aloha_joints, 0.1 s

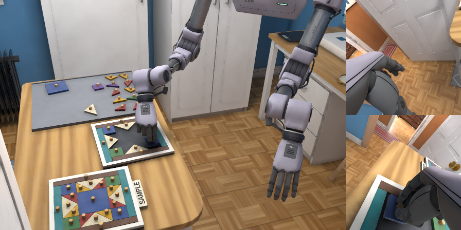R joints 1 13 97 33 -65 -32, 477 -292 45, 1 1 -100, 86 51 2, 4, tips 15 36 124, 21 58 125, 5 53 125, -11 41 60, -27 39 55. L joints 19 -12 81 -12 -64 2, 594 186 104, 0 0 -100, -100 0 0, 96, tips 15 12 123, 26 -105 124, 5 -106 125, -16 -106 122, -40 -102 103. Torso joints 716. Base. Camera 1466 193 894, -77 -31 -56, -38 92 1
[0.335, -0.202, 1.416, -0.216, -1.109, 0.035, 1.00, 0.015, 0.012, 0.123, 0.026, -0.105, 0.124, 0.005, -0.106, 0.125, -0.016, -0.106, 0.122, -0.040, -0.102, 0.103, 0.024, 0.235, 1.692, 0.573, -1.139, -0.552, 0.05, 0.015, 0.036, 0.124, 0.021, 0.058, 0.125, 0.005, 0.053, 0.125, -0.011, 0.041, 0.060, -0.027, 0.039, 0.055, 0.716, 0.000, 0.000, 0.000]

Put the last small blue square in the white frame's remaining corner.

[0.335, -0.202, 1.416, -0.216, -1.109, 0.035, 1.00, 0.015, 0.012, 0.123, 0.026, -0.105, 0.124, 0.005, -0.106, 0.125, -0.016, -0.106, 0.122, -0.040, -0.102, 0.103, 0.023, 0.229, 1.672, 0.570, -1.117, -0.564, 0.00, 0.015, 0.040, 0.123, 0.021, 0.054, 0.124, 0.005, 0.052, 0.124, -0.011, 0.041, 0.060, -0.027, 0.039, 0.055, 0.716, 0.000, 0.000, 0.000]
